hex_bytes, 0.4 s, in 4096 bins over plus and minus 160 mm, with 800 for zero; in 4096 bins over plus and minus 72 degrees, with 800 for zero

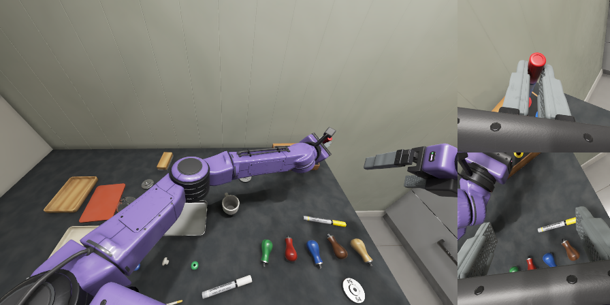R 374 300 250, -9 80 59, 91 30 -27, 94. L 372 421 505, 73 23 65, 52 43 -74, 16. Base. Head 16 43. Camera 1421, 0 69 73, 100 0 0

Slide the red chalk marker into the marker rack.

8008008008008008000007CA800826800800800FEE800800800800800
